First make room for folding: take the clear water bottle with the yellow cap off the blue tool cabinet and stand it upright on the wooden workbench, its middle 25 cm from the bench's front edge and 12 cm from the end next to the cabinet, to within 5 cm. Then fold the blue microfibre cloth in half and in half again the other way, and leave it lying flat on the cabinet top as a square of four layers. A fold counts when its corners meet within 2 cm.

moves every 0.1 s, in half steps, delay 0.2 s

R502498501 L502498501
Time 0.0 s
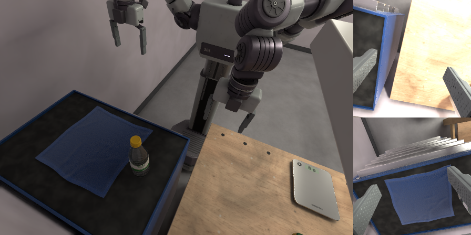C549 R463579400500600500591500459104e462502462 L546599330500600500591500459104e597517365

hold
R499498502498498501500
R491498506496494501500 L503500503
R484498509496490499500
R476498511494486500500
R468500513490482501500e488504526
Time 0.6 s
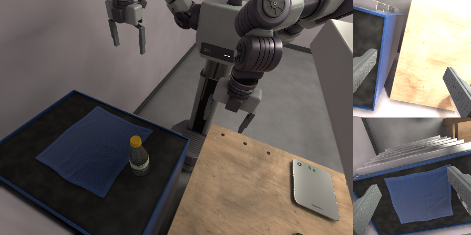C549 R461579400500600498593499462104e461503464 L546600330500600500591500459104e597517365

R461500517488478501500e487506537
R458502520488474501500e484510542
R452504521484470502500e480516547
R448508522482466503500e477520552
R447512525481464505500e474526557
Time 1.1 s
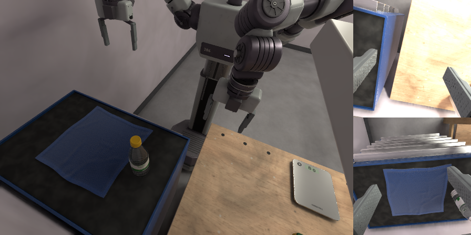C549 R450580404501599488598497482104e457505475 L546599330500600500591500459104e597517365

R445516527479460506500e474532559
R448522529477456508500e473540563
R451530528476452511500e472548564
R456536522475450513500e471554562 L504498501
R463542516473448514500e472560557
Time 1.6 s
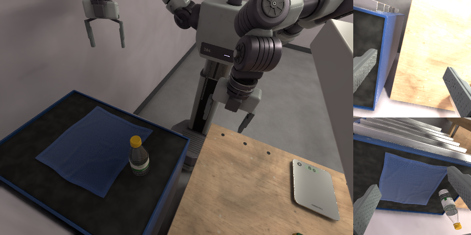C549 R437584410504596472599501515104e452511489 L545600330500600500591500459104e597517365

R470550512471444516500e471568555
R479556506468442519500e472576551
R489562497466442521500e473582545
R501568487465442524500
R516572475464440526500
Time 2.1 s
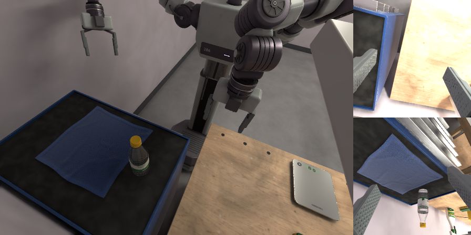C549 R428597412510587452579522556104e445528505 L546599330500600500591500459104e597517365

R530572465462440529500
R541570454459442534500e478602504
R546566440458446538500e478610494
R539564421457454547500e477616475
R528560403458464553500e478618458
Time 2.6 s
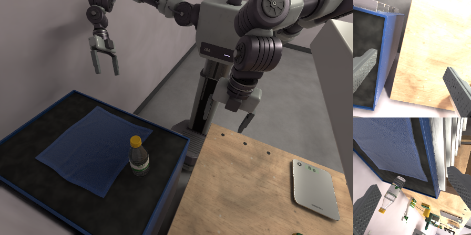C549 R435617402521569431528563572104e437558512 L546600330500600500591500459104e597517364

R529554391462472558500e482608443
R539542384465476561500e486596425
R553528382470476564500e489582414
R565516387475478563500e493568406
R570506392480478563500e497552397
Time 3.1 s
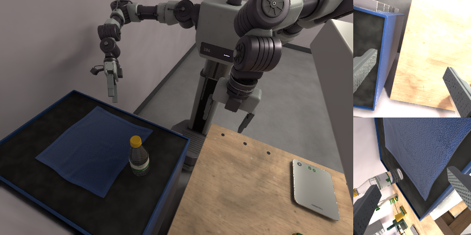C549 R444631374512553416472583548104e433583497 L545600330500600500591500459104e597517365

R575498401484478564500e501536394
R575492409486478564500e505526395
R574486420488480561500e508512398
R571484431491482558500e509502404
R567480443492484556500e512492408
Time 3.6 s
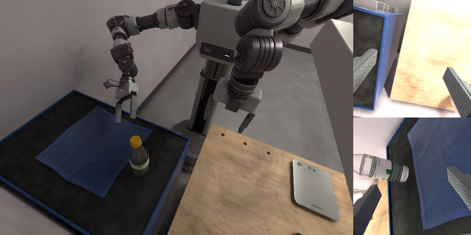C549 R460631351504545411428563529104e433591476 L546599330500600500591500459104e597517365

R560478453496486553500e513488418
R554478461497486549500e515484425
R546480469497488542500e516484436
R539482475498490538500e514484444
R532484481498492532500e513486455
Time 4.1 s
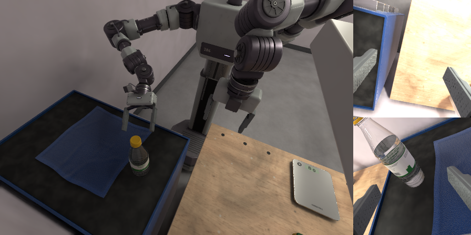C549 R475626337496540409404524515104e436589455 L546599330500600500591500459104e597517365

R525486487499494525500e511486464
R517492493498496517500e508488475
R510494497499498511500
hold
R504498501
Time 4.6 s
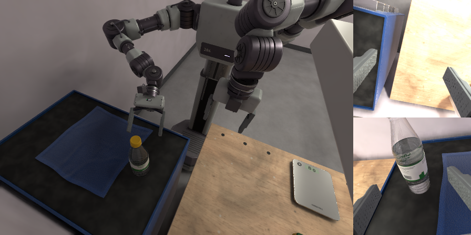C549 R481624333492538408400500509104e439585444 L546600330500600500591500459104e597517365

hold
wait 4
R503496503
hold
hold
hold
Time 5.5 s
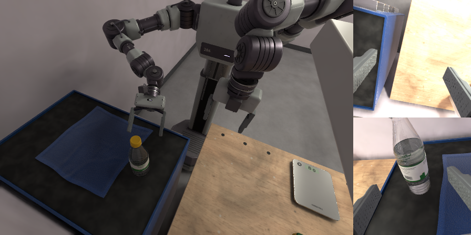C549 R482623333492538408400500509104e439585444 L546599330500600500591500459104e597517365

R500512469 L523482477490510509494
R495524437 L545464451480518518488
R497530420 L559452434477522521500
R500524421500500500494 L561454434477522521492
R498518432 L554454438477522521500
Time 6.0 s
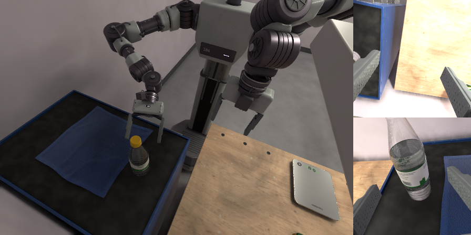C549 R480627325492538408400500509104e441586440 L550595323492599492587503451092e605515364

R494514439500500500489 L550452441475522521493
R494510446 L550448441474524519500
R495508452498500501484 L552450440474524519493e583524500
R499504471 L552448440475522521500e579538495
R499500490500500500475 L549454445476526517494
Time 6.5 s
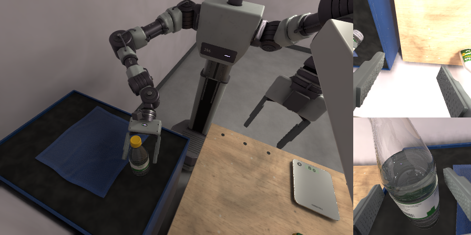C549 R479631306492538408400500509088e450590427 L565582305469591474573505432076e634516366

L532470466468552498500
R497496505500500500477 L510486491459578478494e510506499
L497496503453594465500
L495498503455590464500e490502494
R499498502 L499498502469560477500
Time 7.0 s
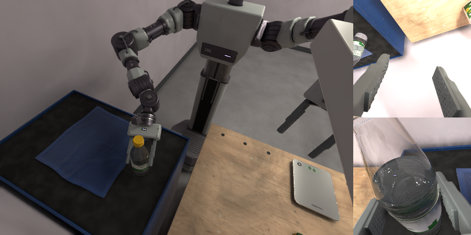C549 R480632305492538408400500509063e451590426 L572576297458585468537484409065e645520367

L501500504487524491500
hold
hold
hold
hold
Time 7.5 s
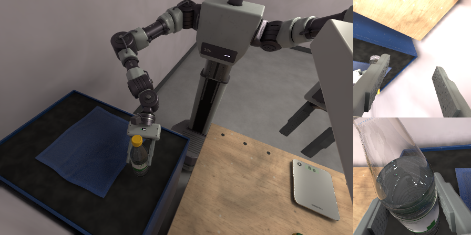C549 R479632305492538408400500509058e451590426 L572576297458585468500464407065e645520366

hold
L500496506
hold
R499498504 L500496506
hold
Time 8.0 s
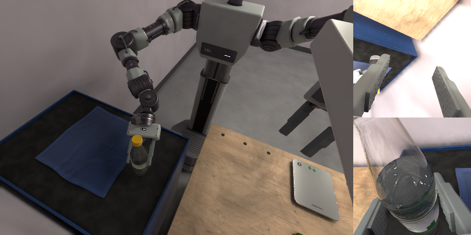C549 R479632305492538408400500509057e451590426 L572575297458585468500465406065e645520367

hold
hold
R507468504 L501498504482538486495
R514440505 L499498504461576471490e493500496
R528422503 L499498504451596464500
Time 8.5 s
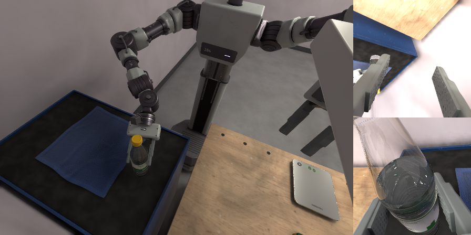C549 R479631305492538408400500509057e450589426 L572575297458585468492461408065e645520367

R541436506498498501500 L502496506453596463491e492504494
R566454507498490501500 L502496506453596463500
R587474508500482500500 L501498504453596463495e490504494
R606488509500476500500e520494474 L501500502450598462500
R613496511499476498500e527500470 L501498502451598464495e492504494
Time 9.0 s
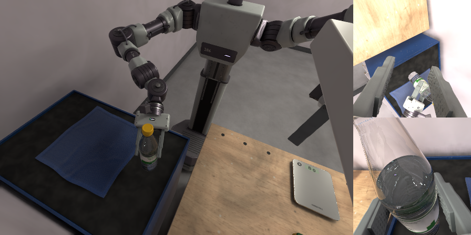C549 R492618306498538407400500502057e452583422 L572575298458585468420449470046e645520367

R615498512498476499500e531506469 L499496504451598464500
R613500513500478500500e534506466 L502498506453596463494e494506493
R615500512500476500500e536506465 L500498506453596463500
R613498513500476500500e540506464 L499500504455590464500e492508492
R611498514498478501500e541508466 L499498502471558477500
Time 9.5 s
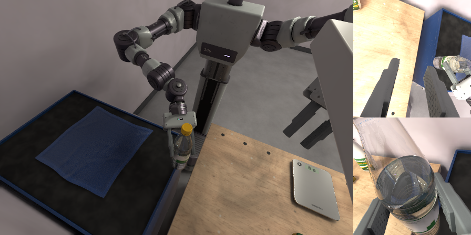C549 R519618308515538409401500484057e457584416 L572575298458585468417479552036e645519367

R613498513500478500500e548506462 L499498504487524491500
R614500515500476500500e548506464
R607500515500476500500e546506469
R602508516499478498500e548508471 L499496504500500500500
R592520517499480498500e547518475 L497498505
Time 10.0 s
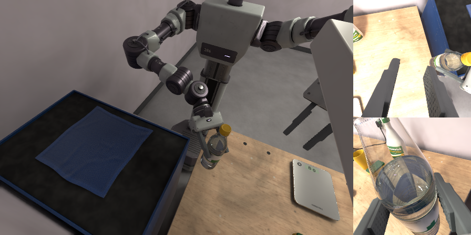C549 R550619310535538414407500462057e470585406 L572575297458585468439500579036e645520367

R574540520e545532482
R561556519
R549572520500498500500
R541574520
R523550517
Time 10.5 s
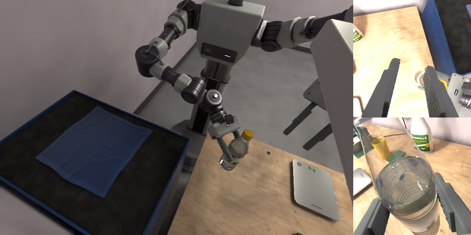C549 R570631313543538418411500454057e481594402 L572575297458585468439500579036e645520367

hold
hold
hold
hold
hold
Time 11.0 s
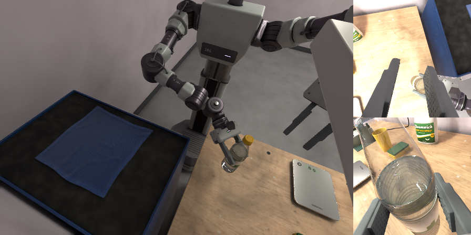C549 R573638315543538418411500453057e484598402 L572575298458585468439500579036e645520367

R499520502
R499542502
R499558504
R499550504
R498540507
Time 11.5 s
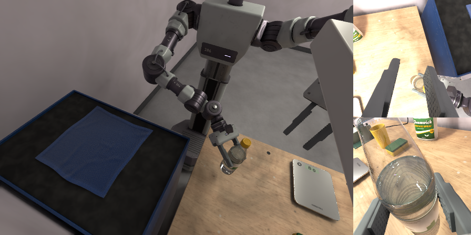C549 R573644315543538418412500453057e485601403 L572575298458585468439500579036e645520367

R497526505498500501540
R499512504498500501540
R499502504500500500540
R499500504500500500536
hold
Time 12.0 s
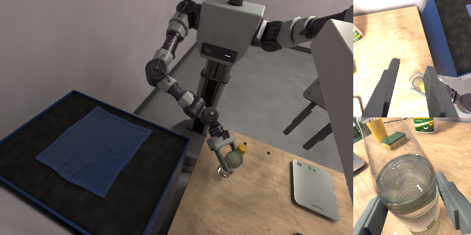C549 R573652315543537418412500453068e487607404 L572575298458585468439500579036e645520367

hold
hold
hold
hold
hold
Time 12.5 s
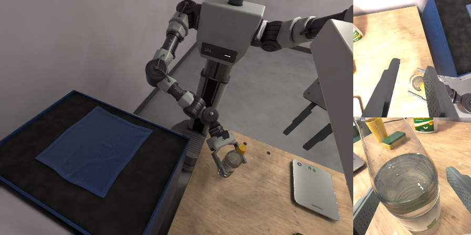C549 R573652315543537418412500453100e487607405 L572575298458585468439500579036e645520367

hold
R479478539
R461458577
R447446595
R443448594502502499495
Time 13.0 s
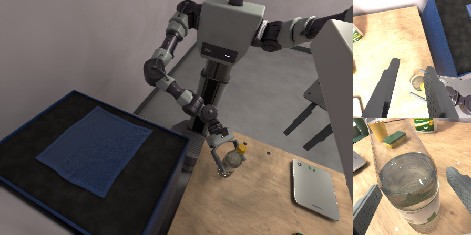C549 R570650319543537418411500454100e485606405 L572576297458585468439500579036e645520367

R425456576507512502500e425466537
R405462557513522503491e432452531 L495500505
R385466543518530504500e436440530 L466510521499506502500
R376468538520534505492e444422521 L433518543499512502500
R371470537521536507500e456408508 L412522559497516503500
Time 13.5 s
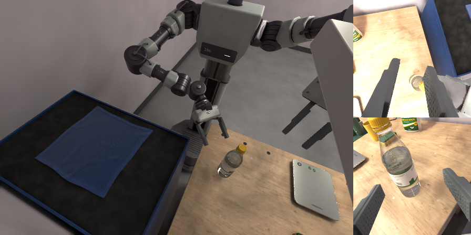C549 R552639339534543416407501463089e464599415 L571576298458585468439500579036e645520367

R367472538521536507493e475396499 L409520562497516503500
R365476538520536505500e477396500 L413522561497516505500
R363478539519534503493e474404519 L414524558499516504500
R362486541519532501500 L416526558499516504500
R359490546518530499492 L412530559497516505500
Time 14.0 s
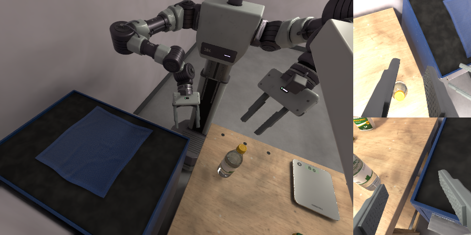C549 R516632349506559419400501494073e452572420 L548582313451583473452500587036e638522363

R360494550518526497500 L414536558497514505500
R360494550516526498492 L413540561499514504500
R362496550516526498500e451482594 L415548560499514502500
R364496549516526498493e459484594 L417552560499514504500
R366496549515526496500e467486592 L419560559499514504500
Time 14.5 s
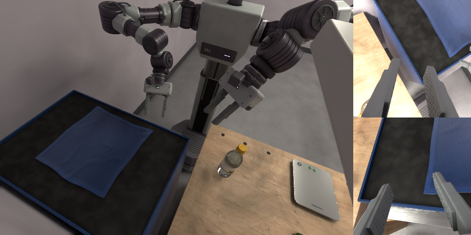C549 R481630360489570429402503517059e438564442 L526592327445581478463500593036e625525358

R368496550515526496492e475490585 L420560557499512504500e425530485
R368494550516526498500 L421564559499512502500
R368492550516524498492 L421560559499514504500
R372500549516524498500 L422566558499514504500
R376502546515526496496 L423564554499512504500
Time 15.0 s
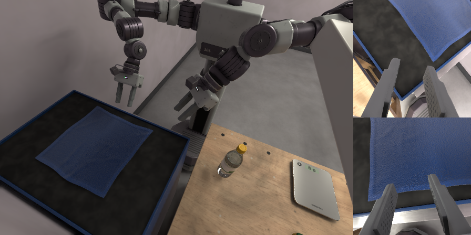C549 R447629373478579443408502539042e432562464 L504608342441579484474500597036e606532354

R391514542515522496500 L430564548499510504500
R405528538513520494500 L439566541499510502500e428546503
R414542536513518494500e499510504 L449570532
R427546530513516494500e500510494 L454568523
R455530518507510496500e501502487 L459570517501500502500
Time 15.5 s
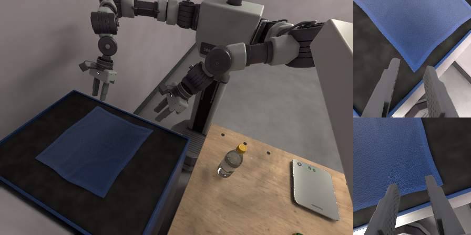C549 R419635383473587459417501556038e431563472 L486626353438578489483501599036e588544354

R487510506502504499497e500502494 L466564513
R502496501 L482542509
hold
L504500501
hold
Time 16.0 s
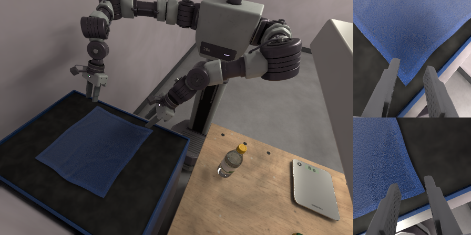C549 R412639385473589463420500559035e431564471 L478639356438577489483500599036e579553355

L502498501
hold
hold
hold
hold
